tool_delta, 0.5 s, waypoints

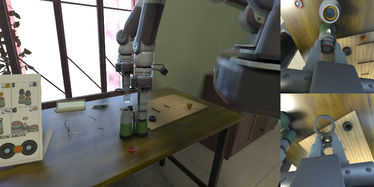R -61 224 725, 1 100 0, -28 0 96, 22. L 14 251 582, 0 100 -1, -20 1 98, 28. Base. Camera 382, 1 33 94, 100 -3 0

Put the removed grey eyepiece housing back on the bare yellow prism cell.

R500500500500500500478 L500499512500500500519 B500500500
